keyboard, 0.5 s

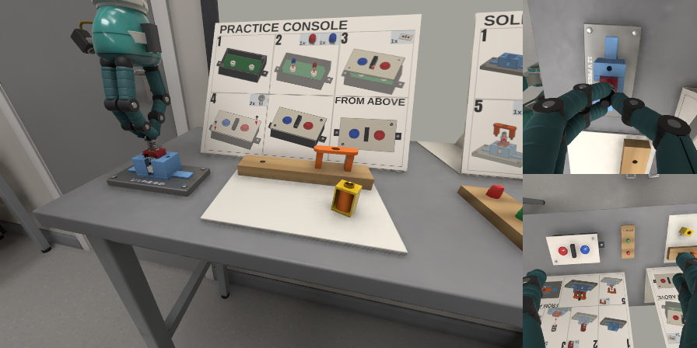R 371 -197 122, 0 100 0, -97 0 24, 126, tips 0 -75 146, 12 74 147, -12 74 147. L -177 86 317, -1 100 -5, 23 5 97, 0, tips 0 9 145, 12 -7 146, -12 -9 147. Base. Head 14 28. Camera 178, 0 47 88, 100 0 0

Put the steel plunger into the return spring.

L> z16 thumb 0 9 1 index 0 -8 1 middle 0 -8 1
